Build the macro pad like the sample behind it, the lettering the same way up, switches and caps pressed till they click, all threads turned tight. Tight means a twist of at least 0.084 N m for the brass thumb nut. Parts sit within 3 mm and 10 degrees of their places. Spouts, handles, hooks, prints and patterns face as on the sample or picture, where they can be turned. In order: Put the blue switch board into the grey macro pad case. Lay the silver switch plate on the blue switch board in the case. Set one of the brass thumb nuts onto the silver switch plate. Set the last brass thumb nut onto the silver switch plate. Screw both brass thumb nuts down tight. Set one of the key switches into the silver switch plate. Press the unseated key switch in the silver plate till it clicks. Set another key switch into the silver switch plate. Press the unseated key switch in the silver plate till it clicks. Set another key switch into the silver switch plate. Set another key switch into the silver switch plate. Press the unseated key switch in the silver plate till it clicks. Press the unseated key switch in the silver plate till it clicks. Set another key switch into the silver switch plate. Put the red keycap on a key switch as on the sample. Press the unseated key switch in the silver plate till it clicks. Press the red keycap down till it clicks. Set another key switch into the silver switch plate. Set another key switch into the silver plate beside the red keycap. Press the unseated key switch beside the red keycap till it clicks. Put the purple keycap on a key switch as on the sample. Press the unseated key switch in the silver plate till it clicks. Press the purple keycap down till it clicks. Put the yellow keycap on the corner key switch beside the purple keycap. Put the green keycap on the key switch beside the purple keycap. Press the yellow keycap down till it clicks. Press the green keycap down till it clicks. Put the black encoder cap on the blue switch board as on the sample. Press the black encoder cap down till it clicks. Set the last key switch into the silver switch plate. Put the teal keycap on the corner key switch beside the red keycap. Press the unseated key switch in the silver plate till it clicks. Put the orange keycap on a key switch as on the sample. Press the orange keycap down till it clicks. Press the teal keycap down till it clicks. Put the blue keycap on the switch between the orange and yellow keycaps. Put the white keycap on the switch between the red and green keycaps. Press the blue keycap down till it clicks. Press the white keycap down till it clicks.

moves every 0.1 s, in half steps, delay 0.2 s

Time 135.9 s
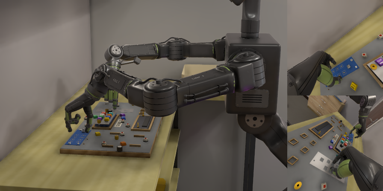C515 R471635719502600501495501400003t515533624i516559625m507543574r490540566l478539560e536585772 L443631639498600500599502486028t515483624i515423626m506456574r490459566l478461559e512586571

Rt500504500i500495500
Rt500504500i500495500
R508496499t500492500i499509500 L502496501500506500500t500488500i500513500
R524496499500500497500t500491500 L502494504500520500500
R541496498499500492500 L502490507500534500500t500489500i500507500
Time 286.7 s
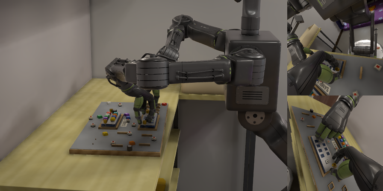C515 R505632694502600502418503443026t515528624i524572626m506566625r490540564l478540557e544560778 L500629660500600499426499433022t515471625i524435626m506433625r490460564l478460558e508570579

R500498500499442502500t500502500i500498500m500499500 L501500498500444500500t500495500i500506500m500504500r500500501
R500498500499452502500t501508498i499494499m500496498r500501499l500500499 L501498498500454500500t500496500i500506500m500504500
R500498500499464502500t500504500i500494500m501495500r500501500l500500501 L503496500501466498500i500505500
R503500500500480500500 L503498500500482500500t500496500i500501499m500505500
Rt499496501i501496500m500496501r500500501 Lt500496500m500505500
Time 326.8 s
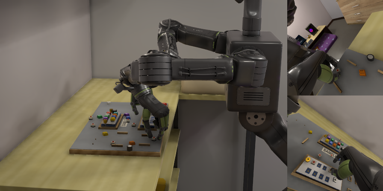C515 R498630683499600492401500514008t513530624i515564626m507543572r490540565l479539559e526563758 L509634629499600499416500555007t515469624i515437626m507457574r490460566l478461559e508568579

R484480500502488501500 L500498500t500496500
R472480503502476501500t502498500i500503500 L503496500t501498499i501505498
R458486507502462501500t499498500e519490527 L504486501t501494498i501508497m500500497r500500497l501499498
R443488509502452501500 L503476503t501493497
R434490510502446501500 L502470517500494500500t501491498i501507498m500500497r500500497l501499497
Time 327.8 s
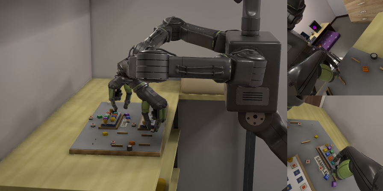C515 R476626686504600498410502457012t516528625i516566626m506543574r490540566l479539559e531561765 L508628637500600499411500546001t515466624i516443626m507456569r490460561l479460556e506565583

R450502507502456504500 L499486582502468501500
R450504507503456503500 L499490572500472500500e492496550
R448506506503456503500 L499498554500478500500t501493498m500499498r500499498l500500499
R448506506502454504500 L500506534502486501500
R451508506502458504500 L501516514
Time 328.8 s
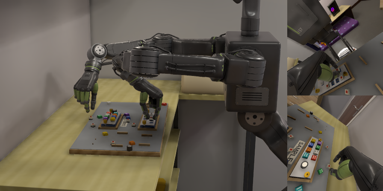C515 R449630690503600500467501406012t516528625i516566626m506543574r490540566l479539559e520578746 L506628664499600499401499511002t515465624i516443626m507455564r490458557l478459552e502566602

R502504501
R501500498
hold
hold
hold
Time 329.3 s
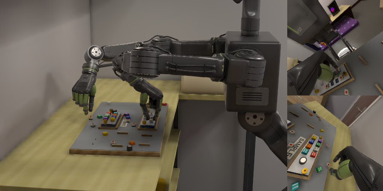C515 R447632690502600501471501404012t516528625i516566626m506543574r490540566l479539559e519579743 L506628664499600499401499511002t515465624i516443626m507455564r490458557l478459552e502567602

L502498501
hold
L503498500
R504496498
hold
R503498500
hold
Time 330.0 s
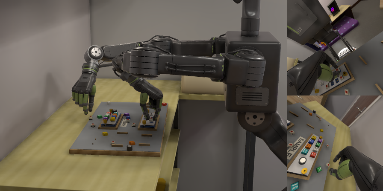C515 R447631690502600501471501404012t516528625i516566626m506543574r490540566l479539559e519579743 L506628664499600499401499511002t515465624i516443626m507455564r490458557l478459552e502567602

L501500498500502500500
L501502498501504498500
L504504501503504500500
L506506502
L506506499
L504502495
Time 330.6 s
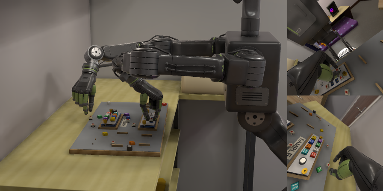C515 R447631690502600501471501404012t516528625i516566626m506543574r490540566l479539559e519579743 L507629664500600500401500513002t515465624i516443626m507455564r490458557l478459552e502567602

L499500494
L495498496
L496500499
L499500504
L503500505
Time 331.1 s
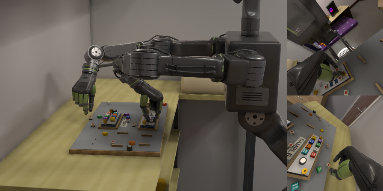C515 R447631690502600501471501404012t516528625i516566626m506543574r490540566l479539559e519579743 L506630664499600500401499513002t515466624i516443626m507455564r490458557l478459552e502568601

L506500502
L506500499t501496499i501504499
L503498497t500499500i500499500
R508502496 Lt500502500i500498500
R518512494e507502514 Lt500504500i499496500
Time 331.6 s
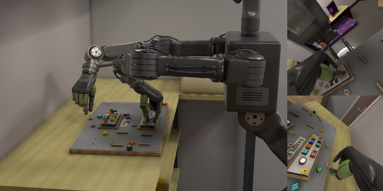C515 R447631690502600501471501404012t516528625i516566626m506543574r490540566l479539559e519579743 L507630664499600500401499513002t515466624i516443626m507455564r490458557l478459552e502568602

R519520495e503504513 L501492498t500506500i499494500m500500502r500500502l500500502
R510520498 L503482500497500500500i499495500m500502504e501490506
R504518498t500506500i500495500 L511480499494500501500t500505500i500498500m500501503r500501506l501503503e501482508
R501508498 L524482499489500501500t500501500m500502505r500501504l501502503
R503506500t499506500i500494500 L528496497486500501500t500498500r500500504l501501503
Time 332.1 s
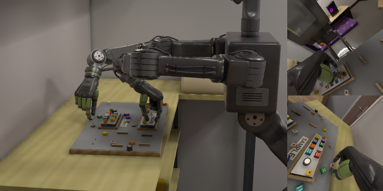C515 R450636689502600501471501404012t516528625i516566626m506543574r490540566l479539559e520580746 L507628664499600500401500513010t515471624i515436626m507456566r490458559l478459554e502567602

Rt499505500i500494500 L517508498m500501504r500500502l500500502
Rt499505500i500494500 L508518499497502500500r500500502l500500502
Rt500503500i500497500 L504524498m499500502l500500502
R502490501t501505498i501494498r500500499 L503524497m499499502r500501502
R502474501t501508497i501491497m500500497r500500497l500500498 L503524497
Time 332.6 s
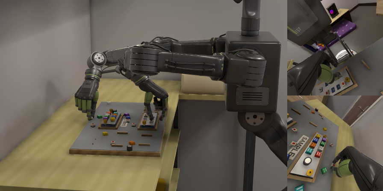C515 R450637689502600501471501404002t515535625i515560626m506543574r490540566l479539559e520580745 L511628664498600492401499513009t515471625i516436626m507458572r490459564l479461558e502565604

R507462498500504500500 L504512498l500500501
R517460496500510500500t501510497i501491497m501500497r500500497l501500497 L505494497m500499501e500496503
R532464496500520500500m501500497r500500497 L496480489e502486494
R546466494500530500500m500500497r500500497l501501498 L482474475501504498500
R558470493500536500500t501509498m500500497r500500497l500500498 L466478456501508498500
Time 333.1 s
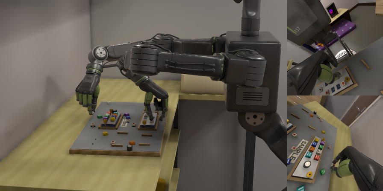C515 R451631689502600501468501405000t515535624i516558626m506543571r490540563l479539557e521577748 L511628664497600492401499514009t515471624i516436626m506457574r490460566l478461560e502565605

R563476490500538500500 L450488438504510498500t500501500
R564482489500540500500m500500497r500501498l500500498 L438494425504512498500e507502454
R563486487498540499500 L430498415504512498500e509500455
R564490489498542499500 L428502414503514500500e508502462
R566494490500542497500m500501498r499501499l500501499 L428506414503516500500e506508471
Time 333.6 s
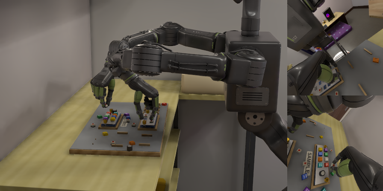C515 R466624687501600502438502421000t515535625i516558626m507544567r490540559l479540554e529565763 L500624651499600494402500521009t515471624i516436626m506456574r490460566l478461560e503564595

R570498491500546497500 L430508418503514500500e506512474
R576502490501550498500 L437508426503512500500e504512483
R581502487500554500500 L451508441503510500500e503506490
R590504486500558500500 L468512460502508501500
R587504487500558500500 L484510479
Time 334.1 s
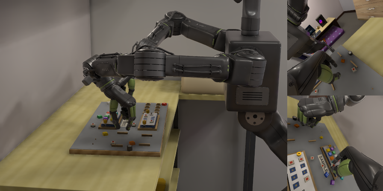C515 R484623685501600502411502454001t515535625i516558626m507545564r490541558l478541552e533555765 L481625628500600499406501533010t515471624i516436626m506456574r490460566l478461560e505566587

R580510489500554500500 L494508492499502502500
R566514493501544498500 L498504499
R546516494501532498500
R528518497500518497500e485506472
R514522499500508497500
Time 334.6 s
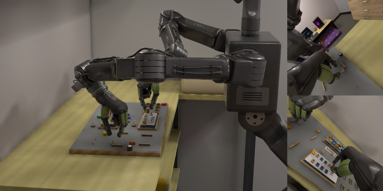C515 R505625682499600501400499501001t515535625i516558626m507545564r490541558l478541552e527553755 L475628622500600500407500537010t515471624i516436626m506456574r490460566l478461560e505567586

R506520499
R502512501 L502498501
hold
hold
hold
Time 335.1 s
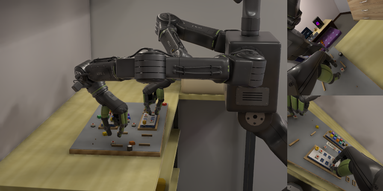C515 R509630682501600501401501510001t515535625i516558626m507545564r490541558l478541552e524556750 L475628622500600500407500537010t515471624i516436626m506456574r490460566l478461560e505567586

R500502500502502501500
R498506499502506501500
R500508497
R500506497
R500504503
R502500507
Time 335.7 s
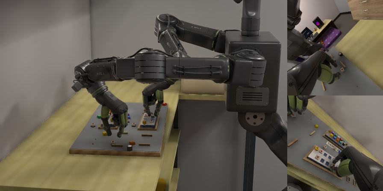C515 R508631681500600502401500513001t515535625i516558626m507545564r490541558l478541552e523557749 L475628622500600500407500537010t515471624i516436626m506456574r490460566l478461560e505567586

R505500507
R506500502
R505502497
R504502495
R501502496
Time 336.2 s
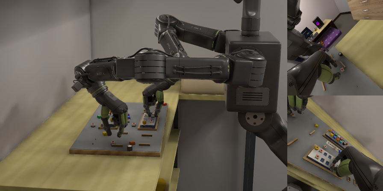C515 R508632682500600502401500513001t515535625i516557626m507545564r490541558l478541552e523557749 L475628622500600500407500537010t515471624i516436626m506456574r490460566l478461560e505567586

R498502499t501507498i501494499r500501499
R500502500t500503499i500498499r500501500
R503502503t500499500i500502500r500499500
Rt500498500i499504500r500499500
R503500503t500496500i499506500
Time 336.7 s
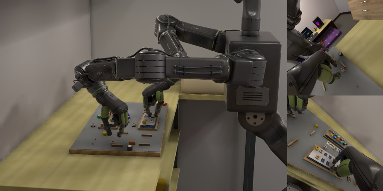C515 R508632681500600502401500513002t514534625i516557626m507545564r490542557l478541552e523557749 L476628622500600500407500537010t515471624i516436626m506456574r490460566l478461560e505567586

R504490501t501495499i499508500m500501503r500500502l500499503
R506480502497500500500t501497499i499508500m500501504r500501504l500499504
R516480503485500503500t501499499i500503500m500500505r500499506l500499503
R527490505476500504500t500501500i500499500m500498505e518508547 L503498500
R525504505480500502500m500498504r500499503l500500502e514512530 L499508492500498500500
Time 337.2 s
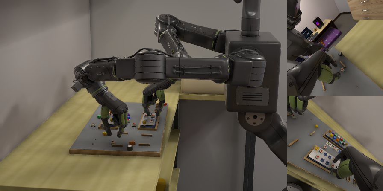C515 R509630681500600501401500513011t515529625i515565625m507545567r490541560l478540555e524557750 L475628622500600500407500537010t515471624i516436626m506456574r490460566l478461560e505567586

R513514503m500499504r500500502e503516515 L496518486500496500500
R503522500497500500500r500500502l501500502e497520503 L497522487
R500528500l501500502 L499520494
R504526501 L501514498
R507522501i499504502 L500508500t500494500i500507500
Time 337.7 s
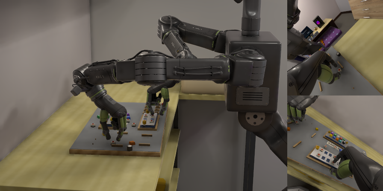C515 R512630682497599488401499513008t515530625i515562624m507543573r490540565l478540558e526559756 L475632620500600500406500535010t515471624i516436626m506456574r490460566l478461560e505569585

R510504501i499505503
R510486501502496494500i499506503l500499501 L502500501i501508500
R508482506501486496500i499505502 Lt500495500i501508499
R505484512501474498500t500499500 L502496501t500497499i501507498
R505488522502456501500i500500499 L502490501t501492497i502510496m500500497r500500498l501499498
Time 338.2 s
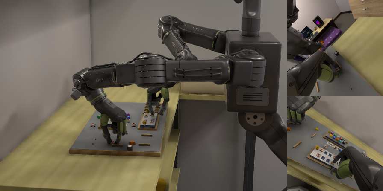C515 R512629682498599488401499512009t515530625i515564626m507543574r490540566l479539559e527559757 L475634620500600500406500535003t515466625i515441627m506456574r490460566l478461560e505570585

R505490528502442501500e565490581 L505482504t501491497r500500497
R508492530501438498500t500499500 L511476517500498500500t501489497m500500497l501500497
R510494529501438498500 L518476531500496500500t501490498i501509498m500500497r500500497l500500497
R507496526502440501500 L527478552500492500500
R506496524500444503500 L537478568500490500500i501510497m500500497r500500497l500500498e495490522
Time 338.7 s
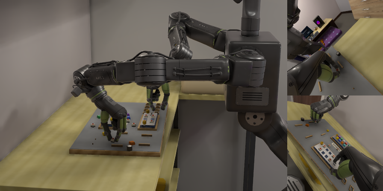C515 R514627688504599490405501470011t515529624i515565625m507543574r490540566l478539560e540556774 L475631622500600500406500534002t515466624i517443626m506456571r491460564l479460558e505569585

R505496522502448501500 L542480577500488500500m500500497r500500497l500499498e494486529
R505498522502448501500 L544482584500488500500e492490538
R505500522500450503500 L544484584500488500500m500500497r499499498l500499498e492494540
R505498522500450503500 L544484584502488501500e494496539
R506500521502448501500 L546488585503486500500e494498542
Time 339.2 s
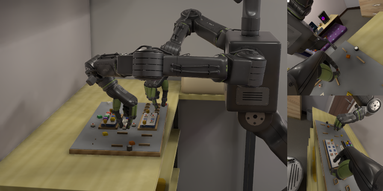C515 R516627695509599494433502426011t515528624i515565625m507543574r490540566l478539560e553554783 L485626640500600499403500526001t515466625i516443626m506456567r491460559l479460554e504566592

R506500521502448501500 L546490583501488498500m500499499r500499499e494498547
R508502522502448501500 L541494576500488500500e495500550
R509502523500444503500 L536498566500490500500e497504544
R509500526500432503500 L527502546503492500500e497506531
R510500532500422503500 L518508528
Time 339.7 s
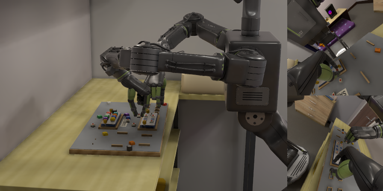C515 R517627701510599499475501403011t515528624i515565625m507543574r490540566l478539560e556559786 L497623663499600499401500514002t515466625i516443626m506455565r490459558l478459553e502565605

R509502533499418502500e469514482 L509516511
R510502535499416502500e467508480 L504518501500500500500
R510502535499418504500e464504475 L501514498
R510502535499418504500 L501506498
R510502537500418503500 L503502497
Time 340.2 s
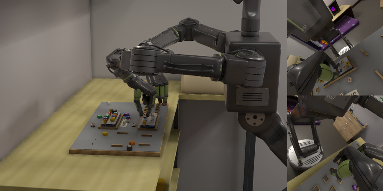C515 R519628711508600503545499411011t515528624i515565625m507543574r490540566l478539560e550565784 L501627671500600499401500511002t515466625i516443626m506455565r490459558l478459553e502567610

R510502537499418502500
R509502536499416502500e474500478
R509504536499416502500e475492477
R510504535499416502500e481492482
R512502536499418502500e487496487
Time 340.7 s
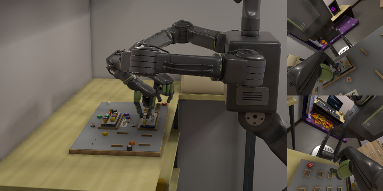C515 R521629721503600503595498468011t515528624i515565625m507543574r490540566l478539560e542566778 L501628671500600499401500511002t515466625i516443626m506455565r490459558l478459553e501568610

R509502536499420502500e492480488 L501498498t502490497i501508497r500499499
R509502536500420500500e498474493
R509502533500426500500e504472498
R508502528498436499500e507472501
R506500518498454499500e504482498
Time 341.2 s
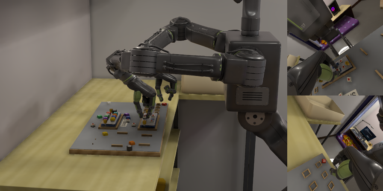C515 R523630732501600502590498544011t515528624i515565625m507543574r490540566l478539560e540562775 L500628671500600499401500511002t515466625i516443626m506455565r490458557l478459552e501568610

R504502511500472500500
R503502505500486500500
R502502501500494500500
hold
hold
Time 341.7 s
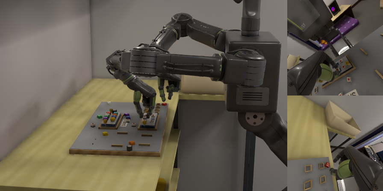C515 R525631737502600500567498575011t515528624i515565625m507543574r490540566l478539560e542558776 L500628671500600499401500511002t516465625i516443626m506455565r490458557l478459552e501568610

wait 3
R501498496 L501498496
hold
L503498497
hold
hold
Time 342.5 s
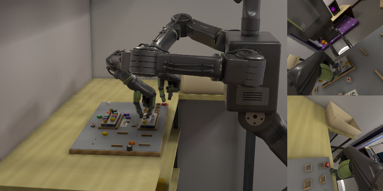C515 R524631737502600501566498575011t515528624i515565625m507543574r490540566l478539560e542558776 L500628671500600499401500511002t516465625i516443626m506455565r490458557l478459552e501568610

L503502497503508500500
L504504495506514499500
L505506497504512501500
L504506498
L503504497
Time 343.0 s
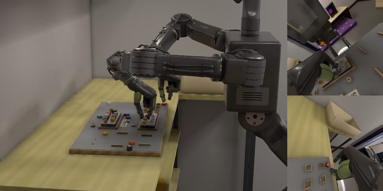C515 R524631737502600500566498575011t515528624i515565625m507543574r490540566l478539560e542558776 L501629670500600501401500517002t516465625i516443626m506455565r490458557l478459552e501569610

R500498500 L501500493
R495506506 L498500493
R488514511502500501500 L496500499
R492520509 L497500503
R497520503 L501500506
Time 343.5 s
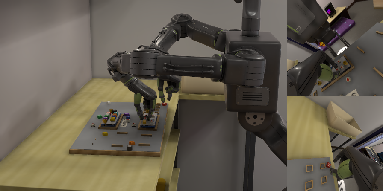C515 R523632738502600501566498575011t515528624i515565625m507543574r490540566l478539560e542559776 L501630670499600502402499518002t516465625i516442626m506455565r490458557l478459552e501569609

R501512498 L506500502
R503506497t500505500i500495500 L507500498t500493498i501507498
L504502495t500498499i500502499
Rt500506500i501495500 L501502496t500501500i500499500
Rt500505500i501493500 Lt500503500i499496500
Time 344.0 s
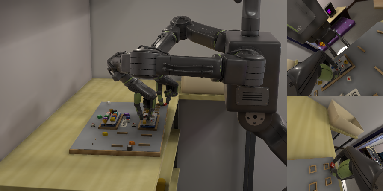C515 R522636739501600501566498575009t515530625i515564626m507543574r490540566l478539560e541561776 L501630671499600502402499518002t516466625i516443626m506455565r490458557l478459552e501569610

Rt500505500i501493500 L501498496t500504500i499494500
R500492497t500503500 L501488496t500505500i499491500m500500502r500501504l500500502
R499482494500502500500t500504498i501493497l501500499 L498480499497500500500t499502500m500501506
R499476492500514500500t501508497i501491497m500500497r500500497l501500497 L486480504485500503500t500500499i500498500m500500505l500502505e502482538
R497476485500530500500t501509497i501493497 L478488508473500504500i500501500m500499504r500500502e506482562
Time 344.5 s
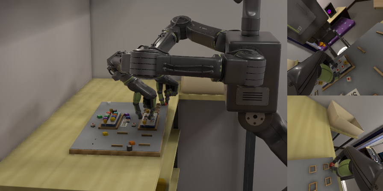C515 R522635739502600501566498575003t515534625i516560627m507543574r490540566l478539560e541561776 L501628670499600501402499518011t516472625i515436626m506455566r490459559l478459554e501569610

R494478476500548500500t501511497i501492497m500500497r500500497l501500497 L482502506479500503500t500499500m500500502r500500502l501501504
R490480468500564500500t501510498m500500497r500500497l501500497e491496489 L492514501490500502500i500502500m500500502r500500502
R488482461500574500500t501509498m500500497e492496491 L500520497m500500502r500500502
R488484458500578500500i502491498m500500497r500500497l500500498e498500499 L504526495m500500502r500500502l500500501
R488486458500580500500e503506505 Lr500500502
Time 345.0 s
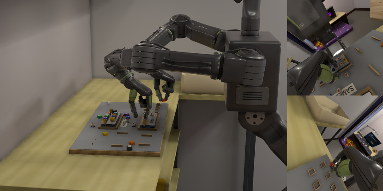C515 R520630733502600501591498541002t515535625i516559626m507544570r490540562l479539555e540559774 L497628671498599486402500518010t515471625i515436626m506456571r490459563l479461559e502567620

R485488462500582500500m500500497r500501498l500501498e511504512 L498520496
R482490462500582500500e514498512 L494502498i499497501m500501501r500501501
R484490460500582500500e520496517 L493484496500498503500r500501501
R488488458499582502500m500501499r500501499l500501499 L491480495502484501500i499497501
R492488460499582502500 L491480495502468501500t500502500i500497500
